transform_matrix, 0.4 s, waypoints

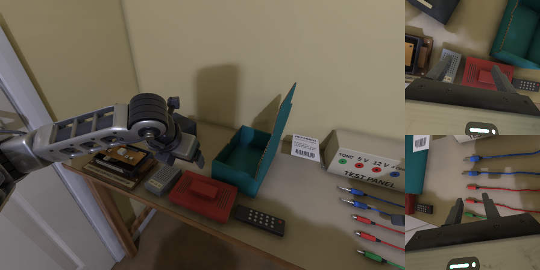R 479 -246 83, 43 41 -80, 34 -90 -28, 42. L 426 242 103, 49 2 -87, 4 -100 0, 88. Base. Head 26 36. Camera 119 38 445, 73 36 -59, 44 -90 0
right matrix: 0.836 0.340 0.432 0.479 0.151 -0.897 0.415 -0.246 0.528 -0.281 -0.801 0.083; gripper: 0.042
left matrix: 0.873 0.035 0.486 0.426 0.032 -0.999 0.015 0.242 0.486 0.002 -0.874 0.103; gripper: 0.088
base: 0.000 0.000 0.000
head: 0.455 0.629

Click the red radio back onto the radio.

right matrix: 0.835 0.340 0.432 0.479 0.150 -0.897 0.415 -0.246 0.529 -0.282 -0.801 0.084
left matrix: 0.875 0.037 0.482 0.407 0.032 -0.999 0.017 0.178 0.483 0.001 -0.876 0.075
